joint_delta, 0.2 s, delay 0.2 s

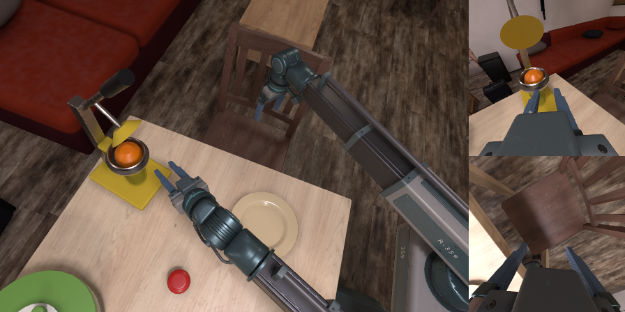R joints 34 120 160 0 -90 0, 614 -555 843, 0 0 -100, -56 -83 0, 80. L joints -22 94 108 19 -27 -22, 796 -162 979, 77 -46 -43, -52 -86 -1, 29. Torso joints 593. Camera 603 94 1648, 6 -48 -88, -93 -34 12

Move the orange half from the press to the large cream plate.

L500500500500500500494
